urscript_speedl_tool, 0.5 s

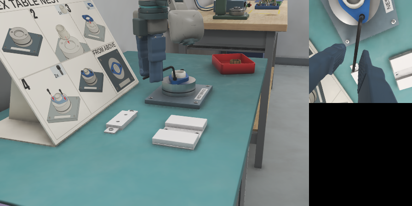R -4 218 766, 0 100 0, 50 0 -87, 28. Camera 297, -1 35 94, 100 2 0

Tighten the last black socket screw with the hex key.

speedl(in_tool([0.070, -0.017, 0.002, -0.01, -0.01, -0.23]), a=5)
rq_move(210)
